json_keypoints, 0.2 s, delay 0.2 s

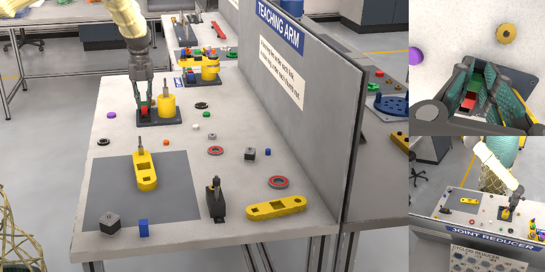R 646 237 43, 0 1 -100, 100 3 0, 19. Base. Camera 699 -1199 652, 9 88 -47, 99 -12 -2
{"arm": {"points": [646.3, 236.8, 163.4, 626.7, 236.9, 43.4, 665.7, 238.0, 43.4]}, "base": [0.0, 0.0, 0.000]}

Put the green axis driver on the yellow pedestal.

{"arm": {"points": [646.5, 235.9, 162.2, 619.5, 235.7, 42.2, 673.4, 237.2, 42.2]}, "base": [0.2, 0.0, 0.000]}
